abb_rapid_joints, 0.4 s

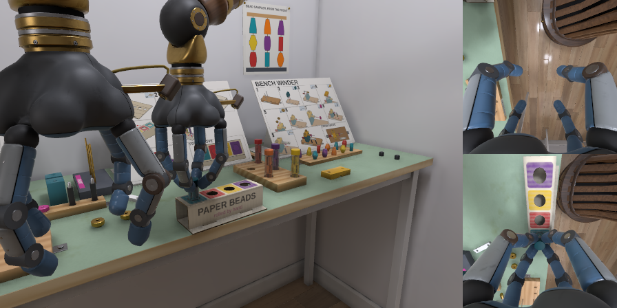R joints 1 78 -123 96 71 -59 -33, 469 137 90, 0 0 -100, -73 68 0, 18, tips 0 -18 178, 18 0 178, 0 19 178, -19 0 178. L joints 83 81 -144 138 40 -65 119, 304 340 128, 0 0 -100, -68 -73 0, 99, tips 0 60 179, 60 0 178, 0 -60 179, -60 0 179. Torso joints 537. Base. Camera -33 361 283, 82 -51 -25, -53 -85 -2
T_ROB_R: MoveAbsJ [1.1,77.5,-123.3,96.4,71.0,-59.1,-32.6], vmax, fine, tool0;
T_ROB_R: g_MoveTo 17.6;
T_ROB_R: Set_thumb [0.0,-18.5,177.6];
T_ROB_R: Set_index [18.4,-0.2,177.7];
T_ROB_R: Set_middle [0.2,18.7,178.2];
T_ROB_R: Set_ring [-18.8,-0.1,178.1];
T_ROB_L: MoveAbsJ [82.6,81.4,-143.8,138.2,39.7,-65.3,118.9], vmax, fine, tool0;
T_ROB_L: g_MoveTo 99.5;
T_ROB_L: Set_thumb [0.0,59.6,178.8];
T_ROB_L: Set_index [59.9,0.0,178.5];
T_ROB_L: Set_middle [0.2,-59.5,178.6];
T_ROB_L: Set_ring [-59.8,0.1,178.5];
Set_torso [537.0];
Set_base [0.0,0.0,0.0];

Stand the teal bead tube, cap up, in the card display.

T_ROB_R: MoveAbsJ [1.1,77.5,-123.4,96.5,70.8,-59.0,-32.4], vmax, fine, tool0;
T_ROB_R: g_MoveTo 28.6;
T_ROB_R: Set_thumb [0.0,-24.1,176.9];
T_ROB_R: Set_index [24.4,-0.2,176.8];
T_ROB_R: Set_middle [0.2,24.8,177.3];
T_ROB_R: Set_ring [-24.8,-0.1,177.3];
T_ROB_L: Set_thumb [0.0,59.2,179.0];
T_ROB_L: Set_index [60.4,-0.8,178.9];
T_ROB_L: Set_middle [0.2,-59.1,178.9];
T_ROB_L: Set_ring [-59.9,0.1,178.5];
Set_base [0.1,-0.1,0.0];
